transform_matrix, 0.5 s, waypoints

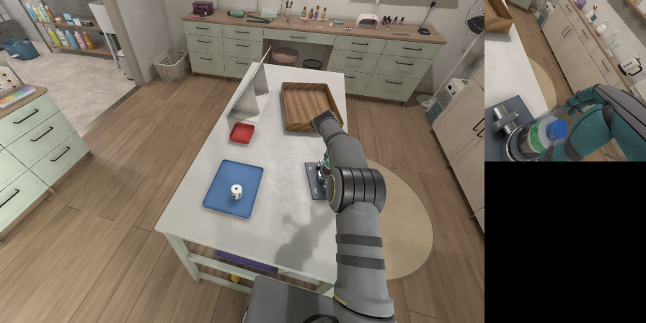R 658 -7 957, 0 1 -100, 48 -88 -1, 60, tips 12 3 105, 18 75 106, 3 76 105. Base. Head 16 48. Camera 16 181 1555, 64 18 -74, 27 -96 0
matrix: 0.879 0.477 0.002 0.658 0.477 -0.879 0.009 -0.007 0.006 -0.006 -1.000 0.957; gripper: 0.060; thumb: 0.012 0.003 0.105; index: 0.018 0.075 0.106; middle: 0.003 0.076 0.105
base: 0.000 0.000 0.000
head: 0.278 0.837

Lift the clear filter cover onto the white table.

matrix: 0.940 0.342 -0.003 0.657 0.342 -0.940 -0.003 -0.005 -0.004 0.002 -1.000 0.955; gripper: 0.057; thumb: 0.012 0.002 0.105; index: 0.017 0.074 0.106; middle: 0.003 0.068 0.105
